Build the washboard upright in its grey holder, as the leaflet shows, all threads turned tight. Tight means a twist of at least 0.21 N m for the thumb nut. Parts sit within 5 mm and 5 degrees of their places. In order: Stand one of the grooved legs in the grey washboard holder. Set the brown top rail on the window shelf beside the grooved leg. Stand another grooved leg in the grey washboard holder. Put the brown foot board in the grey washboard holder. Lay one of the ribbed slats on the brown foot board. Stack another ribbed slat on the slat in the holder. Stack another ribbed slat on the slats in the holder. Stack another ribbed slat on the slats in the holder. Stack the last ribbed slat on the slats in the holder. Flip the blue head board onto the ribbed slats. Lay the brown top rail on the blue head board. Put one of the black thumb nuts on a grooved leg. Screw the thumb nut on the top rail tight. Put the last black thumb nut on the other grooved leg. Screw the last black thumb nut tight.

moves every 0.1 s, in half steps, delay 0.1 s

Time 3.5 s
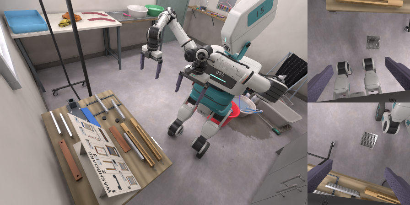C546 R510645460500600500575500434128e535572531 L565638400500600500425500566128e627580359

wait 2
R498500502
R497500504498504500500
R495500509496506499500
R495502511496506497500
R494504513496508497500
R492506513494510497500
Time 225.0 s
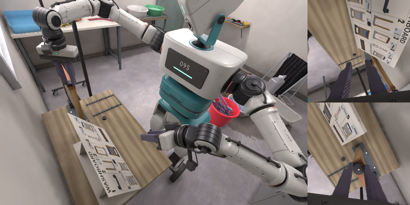C546 R418617382500600500400500499027e445552452 L508630328445572542422473443032e615597279

R500500500500502500517
hold
hold
hold
hold
hold
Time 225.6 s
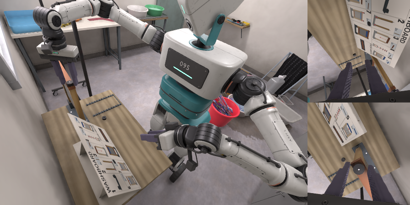C546 R418617382500600499400500500044e445552452 L508630328445572542422473443032e615597279

R500498500
R500488500
R502474502500496500508
R513462510500480500500
R527458521502464500500
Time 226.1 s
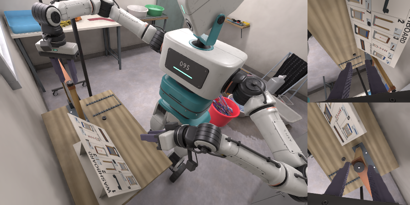C546 R418613382500600499400500497044e446551452 L508630328445572542422473443032e615597279

R535466534500450500500e511494535
R538478542500440500500
R537490550500436500500
R533502552502436500500
R528520543502436498500
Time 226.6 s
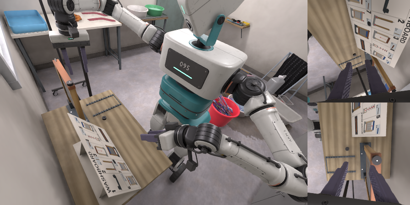C546 R427607393499600499415499447052e448552463 L508630328445572542422473443032e615597279

R524538531502436498500
R521554520500436500500e504524528
R518560514500436500500
R516562512500436500500
R515564510500436498500
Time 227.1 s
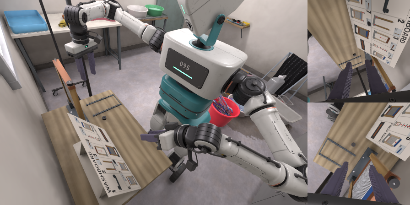C546 R433619400500600500460499408052e449559472 L508629328445572542422473443032e615597279

R517564510500436500500
R517564510500436500500
R515564510500436500500
R511564509500436500500
R509564507500436500500e501512504
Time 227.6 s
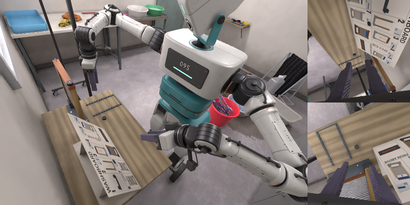C546 R438637402500600500520500402052e449567476 L508630328445572542422473443032e615597279

R507564505500436500500
R504564503500436500500
R502568504500436500500
R501568504500436500500
R502566504500436500500
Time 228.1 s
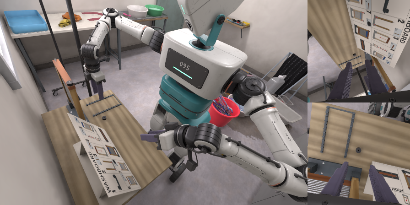C546 R439655404501600500573500431052e449571476 L508630328445572542422473443032e615597279

R502564502498436500500
R502566502498436500500e493524491
R502566504500436502500e493528489
R502566504500436502500
R500566502498436500500
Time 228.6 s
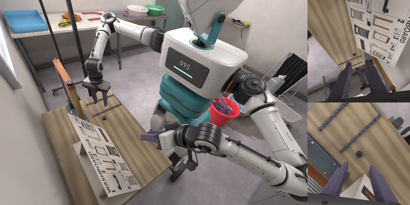C546 R440674404500600501599500485052e447577473 L508630328445572542422473443032e615596279

R502564502498436500500
R502566504500436500500e494526483
R502566504500436500500
R502566504498442500500
R502562502498450500500
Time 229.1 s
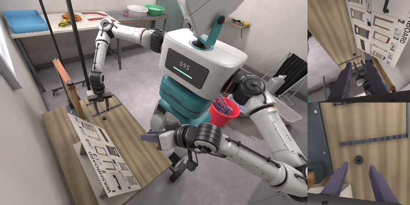C546 R441692405501600501590499544052e444583468 L508630328445572542422473443032e615597279

R502548502500468500500
R500532500500484502500
R500516500
R500504500
hold
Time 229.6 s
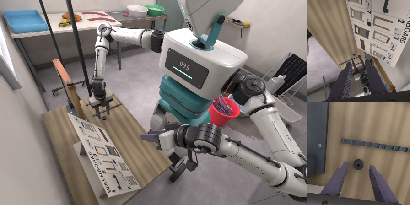C546 R441702405500600501578500562052e443587464 L508630328445572542422473443032e615597279

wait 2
R500506500
R500516500498498500500
R500526498
R498530500
R500526500
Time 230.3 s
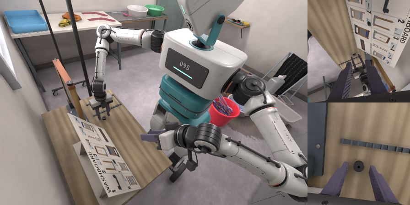C546 R441706405500600500578500563052e443589463 L508630328445572542422473443032e615597279

R500518500
hold
R500502500
R500500500500500500460
R500500500500500500460
R500500500500500500460
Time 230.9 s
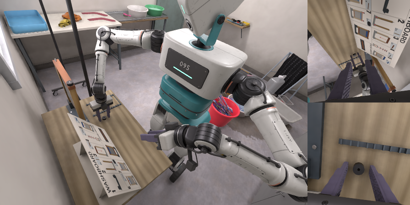C546 R441709405500600500578500563052e443591461 L508630328445572542422473443032e615597279

hold
R500500500500500500463
hold
R500498500
R500490500
R500478500
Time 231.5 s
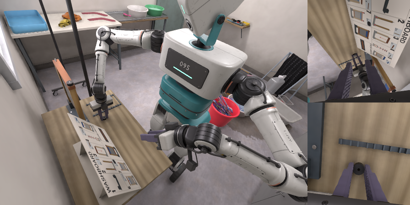C546 R441709405500600500578500563026e443591461 L508630328445572542422473443032e615597279

R500462500
R500452500
R500458498
R500472500
R500488502
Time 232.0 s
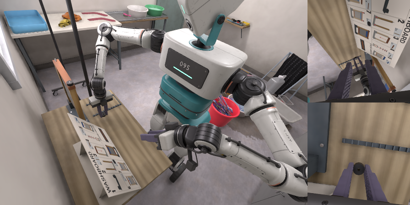C546 R441699405500600499578501563026e444587466 L508630328445572542422473443032e615597279

hold
hold
R497484504500496500500
R492464513500490500500
R483438524500484500500
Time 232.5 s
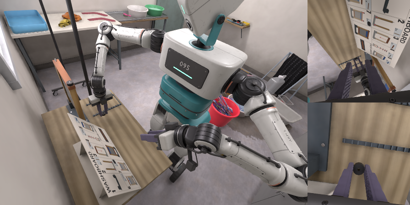C546 R440696406500600500577500564026e444586467 L508630328445572542422474443032e615597279

R478418531500480498500
R474410534500476498500
R470410532502476500500
R461410527502476500500
R453412524502476500500
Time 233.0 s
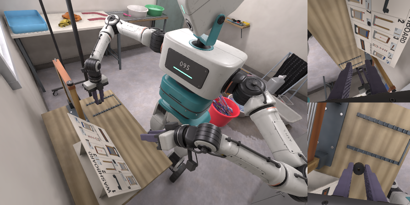C546 R434675414500600499564501577026e451581482 L508630328445572542422473443032e615597279

R448414523502476500500
R446414521500476500500
R446414521500476500500
R448414521502476500500
R448414521502474502500
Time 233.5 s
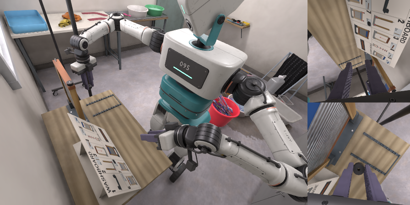C546 R420651420501600499545501590026e455578487 L508630328445572542422473443032e615597279

R448414519500474502500e494480487
R446414521500476500500e490476483
R446414521502476500500e487474477
R446414521502476502500
R448414519500476502500
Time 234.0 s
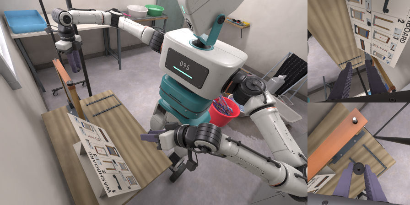C546 R406627426501600500522500597026e452573483 L508629328445572542422473443032e615596279

R445420515500476502500
R443432509502476502500
R439460496502478502500
R443490481500482502500
R461510483500488502500
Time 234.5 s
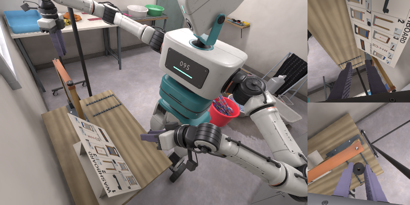C546 R391608428501600500500500600026e447565471 L508630328445572542422473443032e615596279

R481516492
R494512499
hold
hold
hold
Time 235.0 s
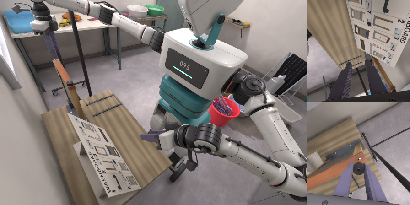C546 R386610426500600500495500600026e445565467 L508630328445572542422473443032e615596279

R494504501500496500500
R488510500500492500500
R484514498500488500500
R484512500500488500500
R490510499
R496508501500498500500
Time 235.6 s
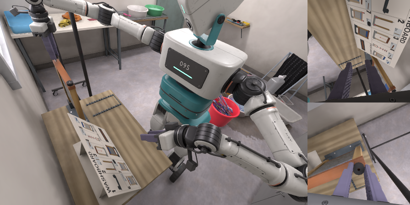C546 R383613426500600500487500599026e444565464 L508630328445572542422473443032e615596279

hold
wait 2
R500500500
R498502500
R498506500
R500508498
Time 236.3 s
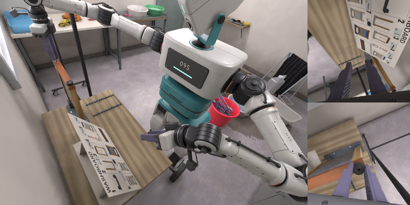C546 R382614426500600500486500599026e444565464 L508630328445572542422473443032e615596279

R500510500e502496504
R500510500
R500508500
R500510500
hold
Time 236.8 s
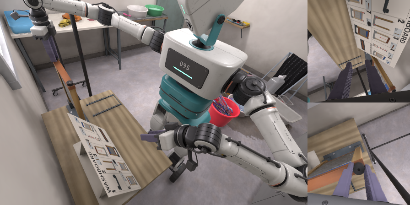C546 R382616426500600500486500599026e444565464 L508630328445572542422473443032e615597279

R500504500
hold
hold
R500504500500544500500
R500504500500590500500
R500504500500610500500
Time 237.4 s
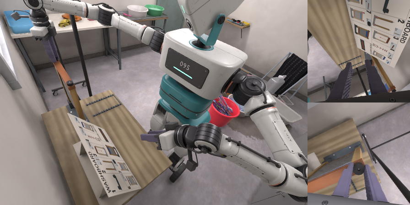C546 R382617426500600500499500600026e444566464 L508630328445572542422473443032e615597279

R500504500500612500500e500500502
R500504500500610500500
R500504500500610498500
R500504502500610498500e500496498
R498504500500610500500
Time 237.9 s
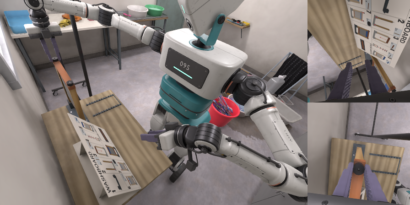C546 R382617426500600500585500553026e444566465 L508630328445572542422473443032e615596279

R500504500500612500500
R500504502500612498500
R500504502500610498500e500496500
R500504500500610498500
R500504500500610498500
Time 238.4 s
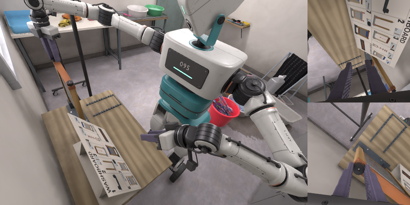C546 R382617426500600500589500455026e445565465 L508629328445572542422473443032e615597279

R500504500500610498500
R500504500500612498500e502498500
R500504500500612498500
R500504500500610498500
R502504500500610498500
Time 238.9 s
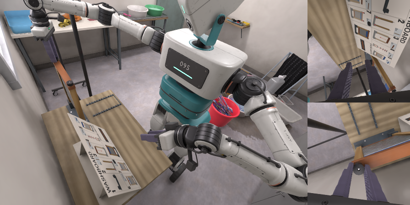C546 R382617426500600500507500400026e444565464 L508630328445572542422473443032e615597279

R502504500500610500500e502496504
R500504500500610500500
R500504500498610500500
R500504500498610500500
R500504500500610500500e502496502
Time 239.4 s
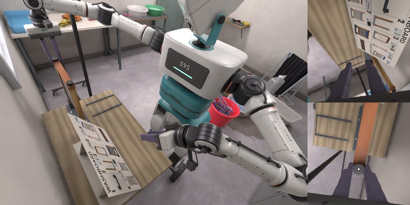C546 R382617426500600500418500443026e444565464 L508629328445572542422473443032e615597279

R498504500500610500500
R498504500500610500500
R500504500500602500510
R500504500500564500500
hold
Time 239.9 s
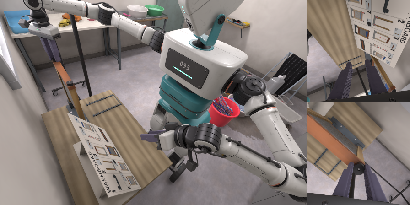C546 R382617426500600500408500539026e444565464 L508630328445572542422473443032e615597279

R498502502500504500500
hold
R500502500
R502500500500492500500
R500498500500454500500
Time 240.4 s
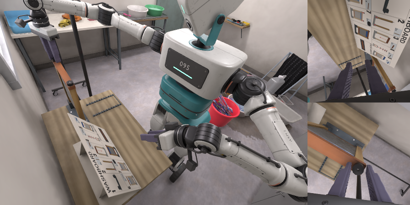C546 R382617426500600500412500548036e444565464 L508630328445572542422473443032e615597279

R500498500500412500500e502496502
R500500500500394500500
R500500498498390500500
R500500500500390500500
R500500500500390500500e500496498
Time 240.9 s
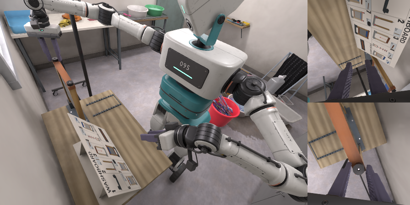C546 R382617426500600500403500475036e445565465 L508629328445572542422473443032e615596279

R500500500500390500500
R500498500500390500500
R500500500500390500500
R500502500500392500500e498498498
R500500500500392500500
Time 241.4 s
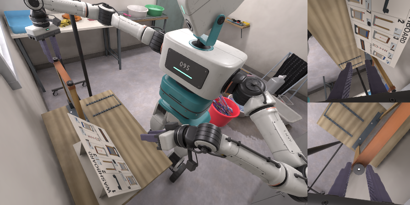C546 R382617426500600500472500404036e445565465 L508629328445572542422473443032e615597279

R500498500500390500500
R500500500500390500500
R500500500500390500500e500496498
R500500500500390500500
R500500500500390502500
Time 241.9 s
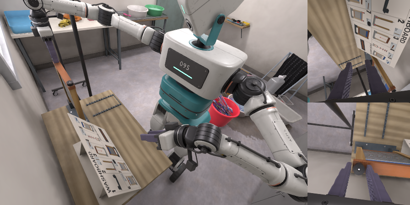C546 R382617426501600500568499427036e444565464 L508630328445572542422473443032e615597279

R500502500500390502500
R500500502500390500500
R500500500500390500500e500496498
R500500498500390500500
R500500500500390500500
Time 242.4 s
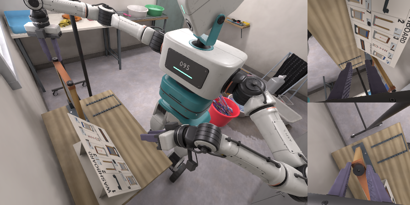C546 R382617426500600500598500521036e444566464 L508630328445572542422473443032e615597279

R500500502500390500500
R500500502500390502500e498498502
R500500500500390502500
R500500498500392500500
R500502500500398498500
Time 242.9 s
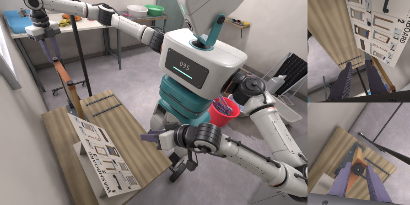C546 R382617426500600500532500595036e444566465 L508629328445572542422473443032e615597279

R500500500500436500500
R500500500500478500500
hold
hold
R500500500500500500464
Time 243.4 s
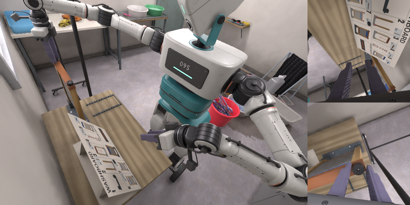C546 R382617426501600500483500599036e444566464 L508630328445572542422473443032e615597279

hold
hold
hold
R500500500500508500500e502492502
R500500500500546500500
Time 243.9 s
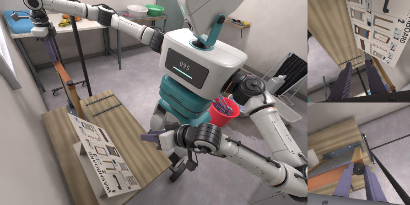C546 R382617426501600500484500599026e444566464 L508630328445572542422473443032e615597279

R500500500500588500500
R500500500500606500500
R500500500500608500500
R500500500500610500500e502494502
R500500500500610500500
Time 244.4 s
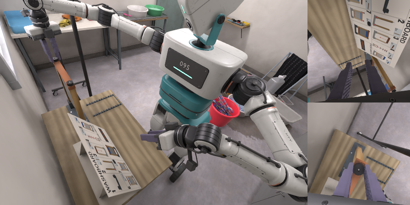C546 R382617426501600500563500578026e444566464 L508630328445572542422473443032e615596279

R500500500500610500500
R500500500500610500500
R500500500502610500500
R500500500502610500500e499494496
R500500500500610500500
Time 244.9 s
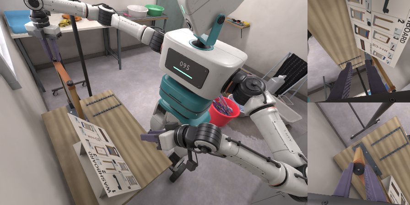C546 R382617426500600500599500485026e444566465 L508630328445572542422473443032e615597279

R500498500500610500500
R500498500500610500500
R500498500500610500500e502494500
R500498500500610500500
R500498500500610500500
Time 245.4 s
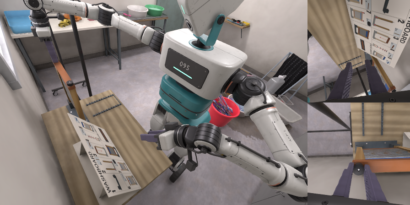C546 R382617426500600500538500407025e444565464 L508630328445572542422473443032e615597279

R500498500500610500500
R500498500500610500500e502498502
R500498500500610500500
R500498500500610500500
R500498500500610500500e502494500
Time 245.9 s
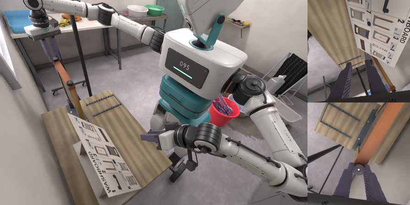C546 R382617426500600500440501420025e444565464 L508629328445572542422473443032e615596279

R500498500500610500500
R500498500500610500500
R500498500500610500500
R500498500500610500500
R502498500500602500511e502492502
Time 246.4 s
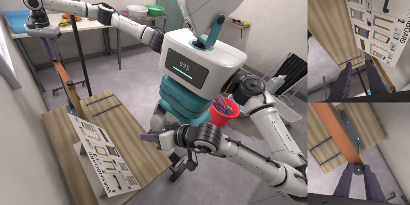C546 R382617426500600500401500511025e444565464 L508630328445572542422473443032e615597279

R502498500500564500500
R500498500500524500500
hold
R500502500500492500500
R500502500500452500500
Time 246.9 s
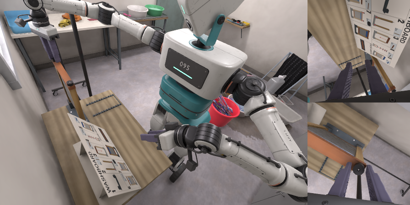C546 R382617426500600500412500548036e445564464 L508630328445572542422473443032e615597279

R500500500500412500500
R500500500500394500500
R500500502500390500500
R500500502500390500500e500496500
R500500500500390500500
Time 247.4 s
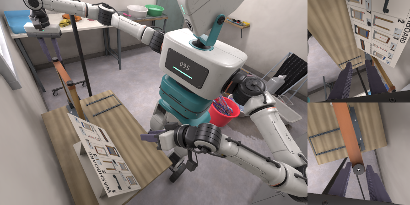C546 R382617426500600500406500465036e444565464 L508630328445572542422473443032e615597279

R500500498500390500500
R500500500500390500500
R500500500500392500500
R502500500500392500500e500496500
R500500500500390500500
